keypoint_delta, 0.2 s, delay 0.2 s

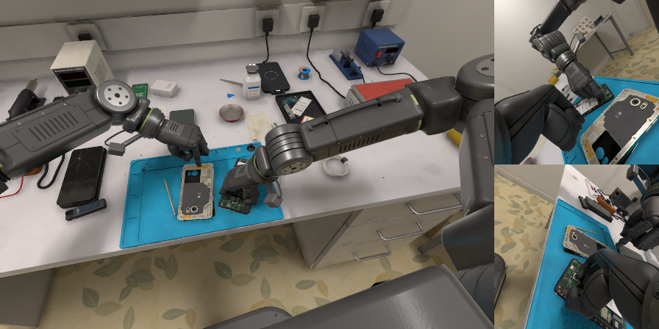R -15 487 268, 7 99 -8, -95 9 29, 7, tips 14 25 90, 15 53 90, 6 36 62, -8 34 55, -18 33 50. L -111 429 337, 27 96 -4, -95 27 12, 0, tips 17 -37 67, 15 -39 104, 5 -36 62, -8 -34 55, -18 -32 50. Base. Head -17 52. Camera 493, 0 79 61, 100 0 0

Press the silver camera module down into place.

R500511500506499499497501501t501500500i499508504m500500500r500500500l500500500 L500500501500501499500501499t500500500i500499501m500500500r500500500l499500501 B500500500 E499500
